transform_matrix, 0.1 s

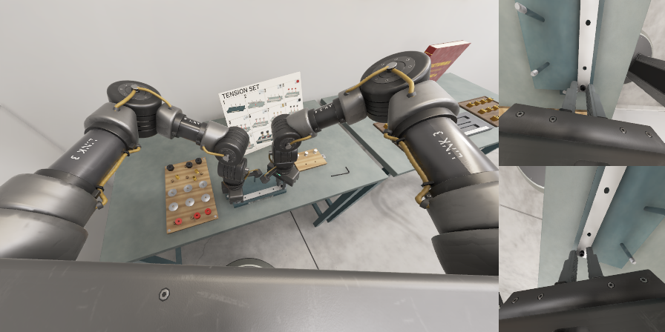R 467 -122 43, -1 -12 -99, 63 77 -10, 18. L 403 63 42, -1 2 -100, -98 -18 1, 18. Base. Camera 123 3 647, 59 2 -81, 3 -100 0
right matrix: -0.780 0.625 -0.013 0.467 0.622 0.774 -0.122 -0.122 -0.066 -0.103 -0.992 0.043; gripper: 0.018
left matrix: 0.176 -0.984 -0.008 0.403 -0.984 -0.176 0.015 0.063 -0.017 0.006 -1.000 0.042; gripper: 0.018
base: 0.000 0.000 0.000

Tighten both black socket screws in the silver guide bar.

right matrix: -0.779 0.627 -0.013 0.468 0.624 0.772 -0.122 -0.122 -0.066 -0.103 -0.992 0.043
left matrix: 0.174 -0.985 -0.009 0.403 -0.985 -0.174 0.016 0.063 -0.017 0.006 -1.000 0.042
